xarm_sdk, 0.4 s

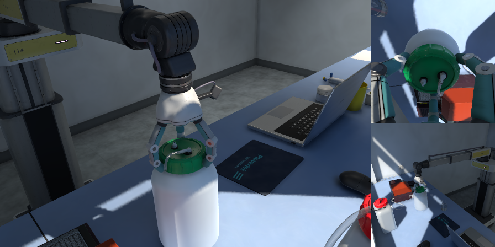R 1002 13 225, 0 1 -100, 80 -60 0, 90, tips 0 -55 146, 44 26 146, -45 27 146. Camera 1446 -328 593, -69 55 -47, 65 76 -7
arm.set_servo_cartesian([1001.8, 12.5, 225.2, -180.0, -0.4, 53.3])
arm.set_gripper_position(540)
arm.move_thumb(0.0, -55.4, 146.1)
arm.move_index(44.2, 25.9, 146.1)
arm.move_middle(-45.1, 27.5, 146.3)

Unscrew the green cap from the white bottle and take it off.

arm.set_servo_cartesian([999.9, 10.7, 225.1, -180.1, -0.1, 104.0])
arm.set_gripper_position(451)
arm.move_thumb(0.0, -12.6, 135.0)
arm.move_index(-8.0, -4.3, 118.6)
arm.move_middle(6.8, -5.7, 120.3)
